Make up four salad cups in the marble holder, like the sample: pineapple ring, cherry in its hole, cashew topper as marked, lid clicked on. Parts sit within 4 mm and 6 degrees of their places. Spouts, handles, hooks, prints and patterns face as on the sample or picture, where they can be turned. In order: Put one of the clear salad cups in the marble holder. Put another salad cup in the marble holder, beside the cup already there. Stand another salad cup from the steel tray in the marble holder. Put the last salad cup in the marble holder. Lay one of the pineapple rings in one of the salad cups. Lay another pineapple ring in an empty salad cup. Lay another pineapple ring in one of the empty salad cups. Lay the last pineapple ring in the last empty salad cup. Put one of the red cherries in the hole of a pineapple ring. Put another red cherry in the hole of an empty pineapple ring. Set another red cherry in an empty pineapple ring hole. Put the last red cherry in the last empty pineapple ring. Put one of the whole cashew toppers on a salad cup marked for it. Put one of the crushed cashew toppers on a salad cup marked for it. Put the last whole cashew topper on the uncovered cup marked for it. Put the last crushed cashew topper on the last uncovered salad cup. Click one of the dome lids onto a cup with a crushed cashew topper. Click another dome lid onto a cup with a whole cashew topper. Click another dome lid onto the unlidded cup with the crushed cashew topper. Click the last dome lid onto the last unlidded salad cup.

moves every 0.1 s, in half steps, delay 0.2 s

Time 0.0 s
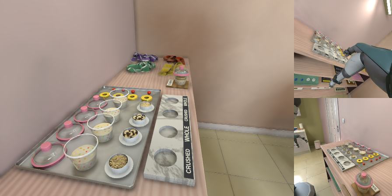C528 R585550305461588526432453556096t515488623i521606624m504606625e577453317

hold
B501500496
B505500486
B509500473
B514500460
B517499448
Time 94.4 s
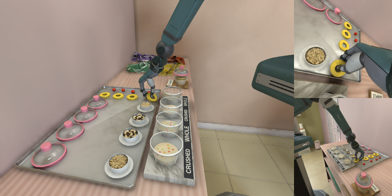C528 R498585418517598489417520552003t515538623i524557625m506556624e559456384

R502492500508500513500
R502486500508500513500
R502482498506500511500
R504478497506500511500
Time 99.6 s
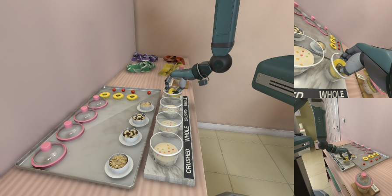C528 R524576409471593520423464554021t515528625i524565626m507565626e565448384

hold
R500500500500500502500
R498502502503500504500
R496502503
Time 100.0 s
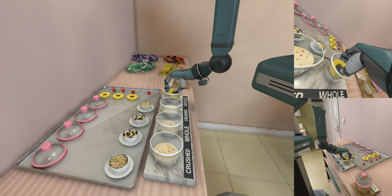C528 R523576409470593521424464554022t515528624i524565626m507565626e565449384

R496502503500500502500t500501500
R496502503500500502500
hold
hold
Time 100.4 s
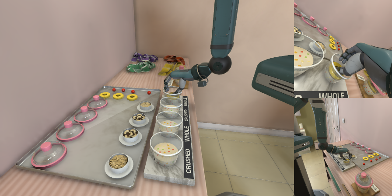C528 R523576409469592522424462553022t515528625i524565626m507565625e564450385

Rm500501500
hold
hold
Rt500506500i500495500m500495500
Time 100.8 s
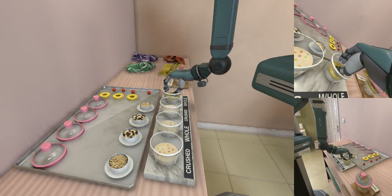C528 R522576410469592522424462553022t515528625i524565626m507565625e564450385

hold
Rt500505500i500494500m500495500
Rt500505500i500494500m500495500
Rt500502499i500498499m500499499
Rt500507498i499497499m500496499
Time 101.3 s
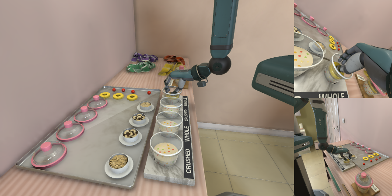C528 R522576410469592522424462553009t515535625i524558626m507559625e564450385

Rt500502500i500498500m500499500
Rt500505499i500497500m500497500
Ri500497499m500498499
Rt500498500i500501500m500499500
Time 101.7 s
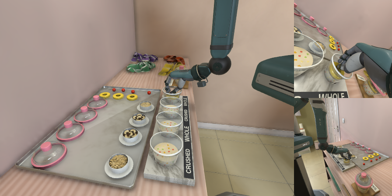C528 R522576410469592522424462553001t515539624i523555625m507556625e564450385

R502502500t500497501
R508506497
R508506497
R500502502
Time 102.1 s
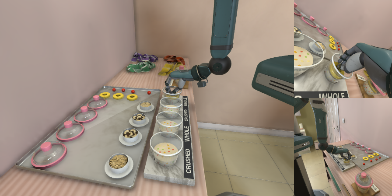C528 R523577409469592522424462553002t515538624i523556625m507556625e564451385

R493500505
R491500506
R493500505500500502500
hold
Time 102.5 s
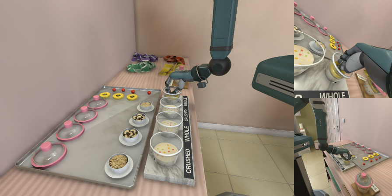C528 R522577410469592522424462553003t515538624i523556625m507556625e564451385

hold
Rm500501501
hold
Rm500502501
R496502503
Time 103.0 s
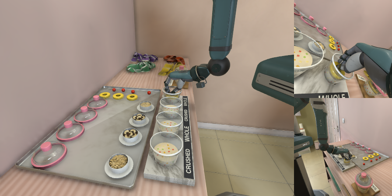C528 R522577410468592522425461553002t515538624i523556625m507555625e563451386

hold
R498502502
hold
hold
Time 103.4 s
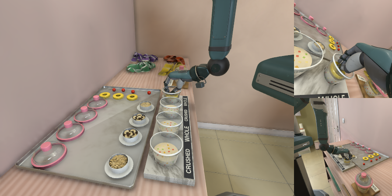C528 R521577411468592522425461553003t515538624i523556625m506556625e563451386

R502500498t499500500
R505496495
R504480497
R500462500
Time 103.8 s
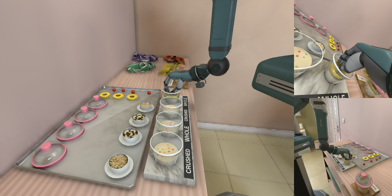C528 R522577410468592522425461553003t515538624i523556625m506556625e564451385

R496452501m500500499
R487450504500498498500t500494500i500506500m500505499
R460464513500496498500t501482500i500516500m500517500
R431482521500496498500t501476500i500522500m500523500
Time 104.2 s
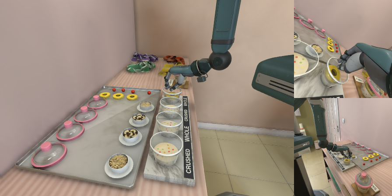C528 R521569410468592522425461553004t515538624i523556625m506557625e569442381

R413500526498494498500i500518500
R406508529498494498500
R404512530500494498500
R404512530500494498500
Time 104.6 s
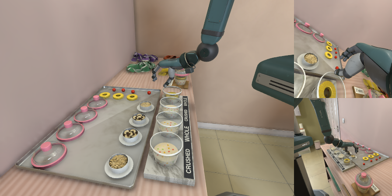C528 R506566415469593520422463551049t515515624i524578625m507579625e567444380

R404512530498496498500
R404514530498496498500
R404514530500496498500
R403514528500496500500
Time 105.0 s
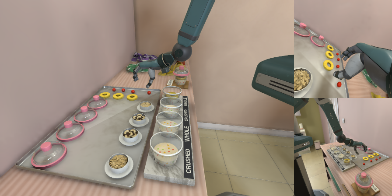C528 R484569422470594518419465548053t515513624i524580625m507581625e560453381

R403514528500496498500
R408516529498496498500
R417524525
R435532520500498500500
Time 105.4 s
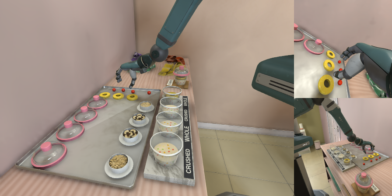C528 R463572428472595516417468546053t515513624i524580625m507581625e552466383

R459530511
R483524505
R496516503
R500508500
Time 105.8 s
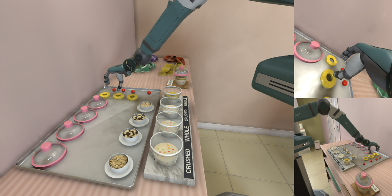C528 R451578432472595515416469545053t515513624i524580625m507581625e548477384

hold
hold
hold
R502514502
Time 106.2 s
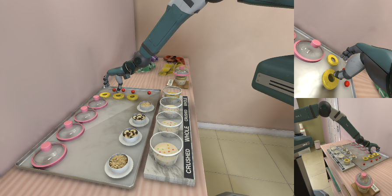C528 R451579432472595515417468545053t515513624i524580625m507581625e548478384

R502526502
R504526499
R508516499
R512498498
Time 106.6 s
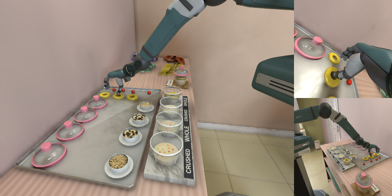C528 R451584432472595515417468545053t515513624i524580625m507581625e547481385

R510482498
R508482499500500498500
R506486497497500496500
R504494497495500493500
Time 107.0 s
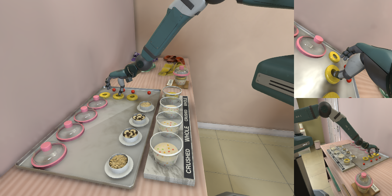C528 R453582432472595515417468545053t515513624i524580625m507581625e548478385

R502498500495500493500
R500498500496500491500
R500498500496500491500
R502498498494500489500
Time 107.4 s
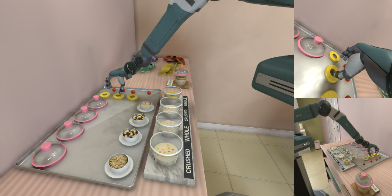C528 R454581431478597512415475546053t515513624i524580625m507581625e549477384

R504500497491500485500
R504502497491500481500
R506504497488500478500
R506502497488500478500
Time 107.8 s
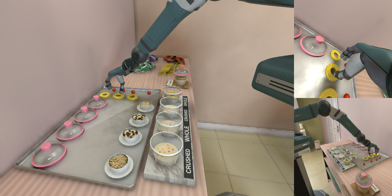C528 R455581431489599506413487547053t515513624i524580625m507581625e548478384

R506500497491500481500
R504500497494500489500
R502500498497500492500
hold
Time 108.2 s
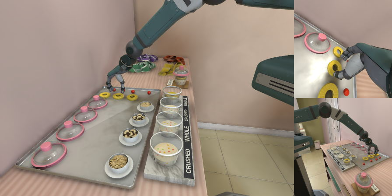C528 R456582430502600499412502548053t515513624i524580625m507581625e548480385

hold
hold
R500506500503500508500
R498514498509500515500
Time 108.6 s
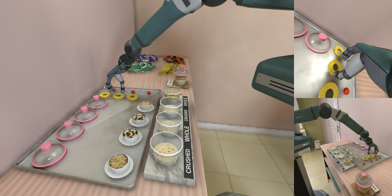C528 R457582429504600498412504547053t515513624i524580625m507581625e548481385

R498518498506500511500
R500518500
R500516500
R500512500
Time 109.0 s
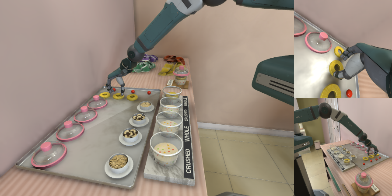C528 R456585429497600502412496547053t515513624i524580625m507581625e547481385

R500508500
hold
R502506500
R504506499
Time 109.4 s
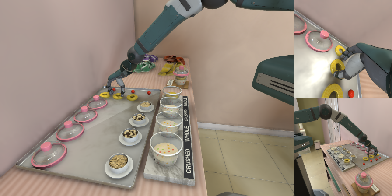C528 R456586429497600501412497547053t515512624i524580625m507581625e547483385

R506506499499500496500t500501500
R504508497497500492500t500501501
R502506500497500492500
R502500500497500492500t500500501
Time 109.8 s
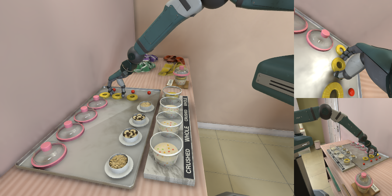C528 R457587429500600500412500547052t515513624i524580625m507581625e547483385

R502500500497500494500t500500499
Rt500500499
hold
hold
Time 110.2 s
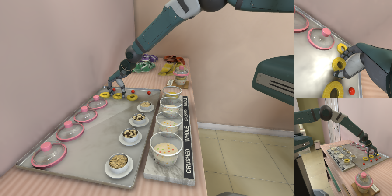C528 R457588429504600498412504547052t515513624i524580625m507581625e547485385

R506498497
R508498497
R506498497
R502498500
R494492503
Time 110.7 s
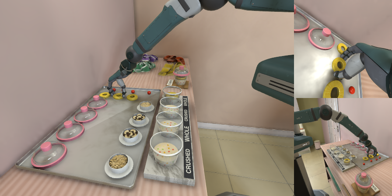C528 R458587428504600498412504547052t515513624i524580625m507581625e547483385

R491486506
R493490505
R494496503
hold
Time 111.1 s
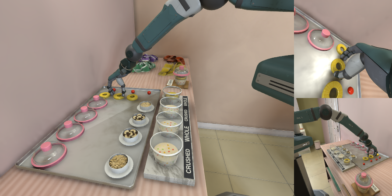C528 R457586429504600498412504547052t515513624i524580625m507581625e547483385

hold
hold
R502504500
R502508502
R500510502
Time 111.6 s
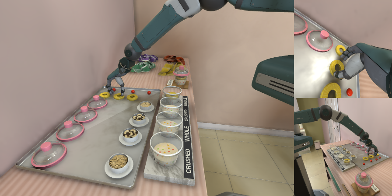C528 R456585429504600498412504547052t515513624i524580625m507581625e547484385

R500510500
hold
R500508500
Rt500500501
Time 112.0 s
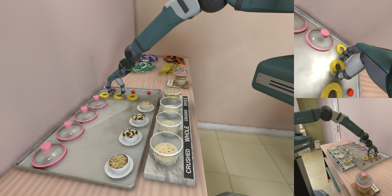C528 R456587429504600498412504547052t515513624i524580625m507581625e547485385

Rt500500501
hold
R504508499
R506508497
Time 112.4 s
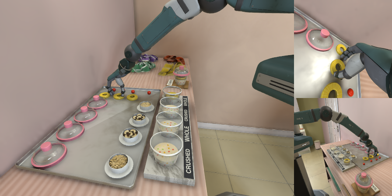C528 R456587429504600498412505547052t515513624i524580625m507581625e547485385

R506508497
R506508497
Rt501499500
R504506497
